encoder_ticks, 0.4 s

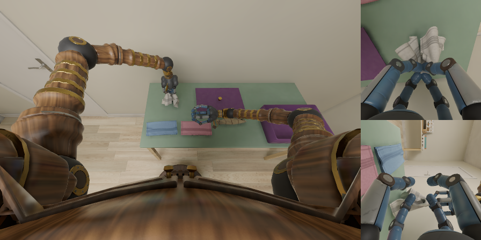R joints 53 65 -136 76 9 58 81, 567 -104 982, 0 100 -9, 71 6 70, 45, tips 0 -32 179, 32 0 179, 0 32 179, -32 0 179. L joints 21 89 -121 81 86 -54 8, 777 73 1022, 15 -3 -99, -56 82 -11, 6, tips 0 14 175, 10 4 173, -3 -11 173, -13 -2 174. Torso joints 561. Base. Head 0 62. Camera 103 -2 1786, 46 0 -89, 0 -100 0
2654,2789,504,2911,2150,2713,2967,45,0,-32,179,32,0,179,0,32,179,-32,0,179,2287,3064,673,2970,3031,1436,2143,6,0,14,175,10,4,173,-3,-11,173,-13,-2,174,561,0,0,2048,2048,2754

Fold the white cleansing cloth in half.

2654,2789,504,2911,2150,2713,2967,45,0,-32,179,33,0,179,0,32,179,-32,0,179,2286,3066,678,2968,3042,1425,2140,0,0,3,168,-7,0,162,0,5,162,6,0,162,561,0,0,2048,2049,2754
